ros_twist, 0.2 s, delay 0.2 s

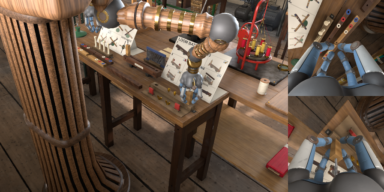R 481 -444 932, 0 1 -100, 16 99 1, 44, tips 0 -32 179, 31 0 179, 0 32 178, -32 0 179. L 594 448 1093, 0 0 -100, -30 -95 0, 23, tips 0 22 179, 21 0 178, 0 -21 178, -21 0 178. Base. Camera -672 -1019 1821, 64 51 -57, 63 -78 1

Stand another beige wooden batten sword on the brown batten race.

right_twist: {linear: {x: 0.000, y: 0.000, z: 0.000}, angular: {x: 0.00, y: 0.00, z: 0.00}}
right_gripper: {position: 0.009}
right_thumb: {thumb_x: 0.000, thumb_y: 0.018, thumb_z: -0.002}
right_index: {index_x: -0.017, index_y: 0.000, index_z: -0.002}
right_middle: {middle_x: 0.000, middle_y: -0.020, middle_z: -0.002}
right_ring: {ring_x: 0.020, ring_y: 0.000, ring_z: -0.002}
left_twist: {linear: {x: 0.000, y: 0.000, z: 0.000}, angular: {x: 0.00, y: 0.00, z: 0.00}}
left_gripper: {position: 0.024}
left_thumb: {thumb_x: 0.000, thumb_y: 0.000, thumb_z: 0.000}
left_index: {index_x: 0.000, index_y: 0.000, index_z: 0.000}
left_middle: {middle_x: 0.000, middle_y: 0.000, middle_z: 0.000}
left_ring: {ring_x: 0.000, ring_y: 0.000, ring_z: 0.000}
cmd_vel: {linear: {x: 0.000, y: 0.000}, angular: {z: 0.00}}
